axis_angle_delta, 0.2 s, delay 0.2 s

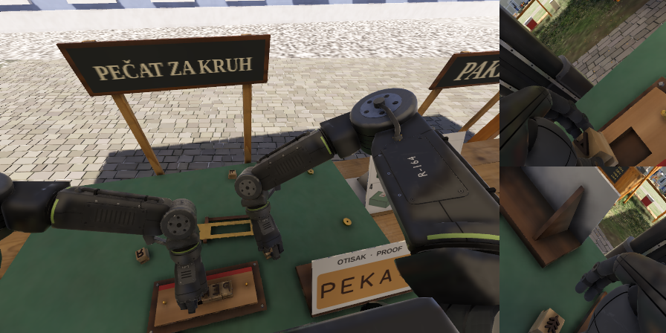R 316 -108 83, 0 0 -100, -96 -26 0, 44, tips 12 12 104, 20 68 105, 5 68 105, -8 34 55, -18 33 50. L 238 105 91, -1 0 -100, 100 0 -1, 23, tips 13 -21 104, 20 -57 105, 5 -57 105, -9 -35 47, -18 -35 43. Base. Camera 133 -15 612, 68 -13 -73, -19 -98 0

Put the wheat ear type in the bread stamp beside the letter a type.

right position: 0.2 -0.2 -4.5; gripper: 3.9; thumb: 0.1 0.1 0.0; index: 0.0 -0.2 0.1; middle: 0.0 -0.3 0.0; ring: 0.0 0.0 0.1; little: 0.0 0.0 0.0
left position: -0.2 0.4 -1.8; rotation: 0.03 1.00 0.08 4.5; gripper: 0.8; thumb: 0.1 -1.7 -0.5; index: -0.1 0.9 -0.3; middle: 0.0 0.8 -0.3; ring: 0.0 0.0 0.0; little: 0.0 0.0 0.0
base: 0.0 0.0 0.0
